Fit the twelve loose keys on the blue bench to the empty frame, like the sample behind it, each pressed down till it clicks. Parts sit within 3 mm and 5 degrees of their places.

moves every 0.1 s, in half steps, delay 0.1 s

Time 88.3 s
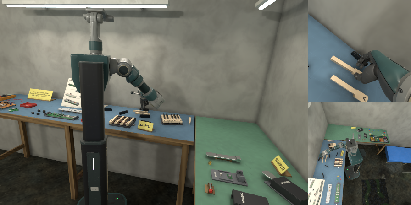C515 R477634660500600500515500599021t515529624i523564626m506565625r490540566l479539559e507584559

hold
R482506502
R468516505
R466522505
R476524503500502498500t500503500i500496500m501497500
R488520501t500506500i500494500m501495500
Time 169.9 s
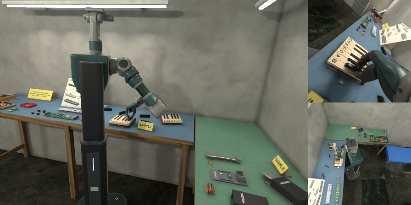C515 R458631589495600500402495522013t515533625i524560625m506560625r490543556l478542551e510584511

Ri500501500r500498504l501498503
R498496500r500499503l501497504
R498490500r500498506l501499503
R498484500500500498500l500500502
R498480498499500496500r500500504l500500502
R498480498501498494500r500500502
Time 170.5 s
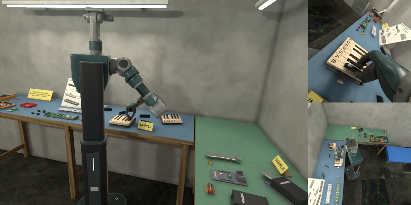C515 R458629589495600500403495522013t515532625i524561625m506561625r490541561l478540555e511584511

R498484498502498491500r500500502l500500502
Rr500500502
R498498500499500496500r500500502l501500502
hold
Rt500506500i500495500m500495500r500499501l501499502
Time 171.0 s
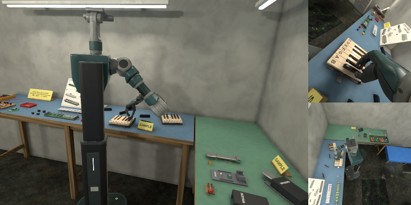C515 R458626589500600501402500521014t515532625i524561625m506561625r490541565l478540557e513583513

hold
Ri500495500m500494500
Rt500505500i500494500m500494500
Rt500505500i500495500m500494500
Rt500502500i500497500m500499500
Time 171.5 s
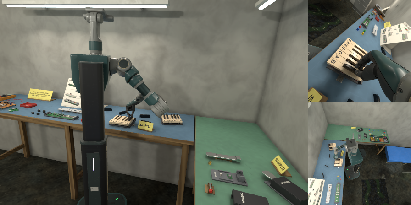C515 R458626589500600500402500521003t515538625i524556626m506555626r490540566l479539559e513583513

R498502498t501506498i499496499m500496498r500500499l500500499
R498508498t501511496i499495498m499494497r500500497l500500498
R498512498t501514495i498493497m499492496l501500497
R498512498t500504499i499498499m500497499r500500497l501501497
R498512498m500498499r500500497
